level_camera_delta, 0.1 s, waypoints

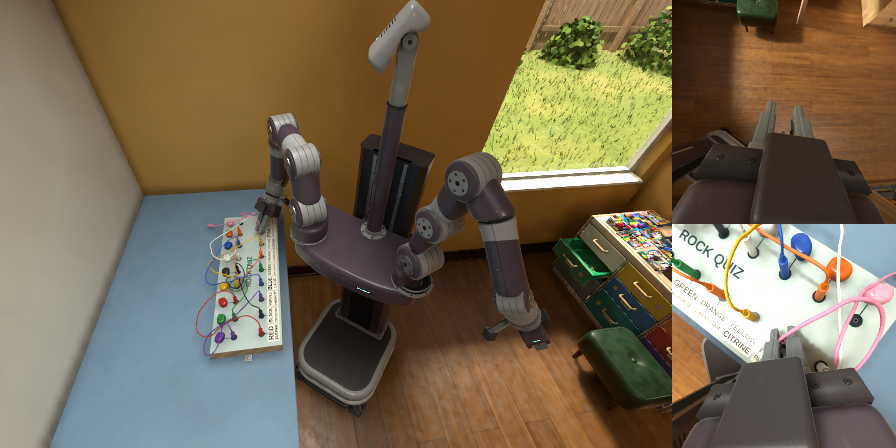R -261 978 938, -34 81 -47, -81 0 58, 11. L 545 761 381, 62 78 -1, 0 -1 -100, 25. Base. Camera 1043, 3 70 71, 100 -5 0

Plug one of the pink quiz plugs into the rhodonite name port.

R498502501501500500509 L499500500500500500500 B501500499
